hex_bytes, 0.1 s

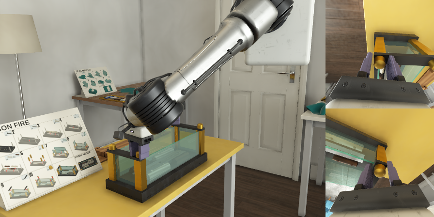R 51 393 1410, 0 100 0, 6 0 100, 37. L -91 394 1002, 0 100 0, -71 0 70, 37. Base. Camera 1369, -1 23 97, 100 3 0

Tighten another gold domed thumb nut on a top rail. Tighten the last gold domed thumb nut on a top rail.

7FD7FE7FB8007FF7DFFFF8027FE7F88047FF7D5FFF800800800
